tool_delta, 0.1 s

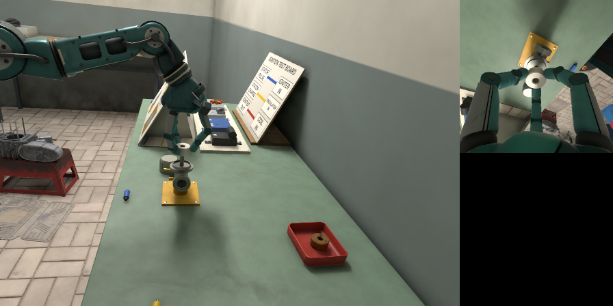R -82 300 693, 0 100 1, -100 0 -8, 31, tips 0 -25 151, 20 11 151, -21 12 151. Base. Camera 1234, 4 41 91, 99 -10 0

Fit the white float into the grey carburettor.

R500500506500500500485t500510496i486495494m513492493
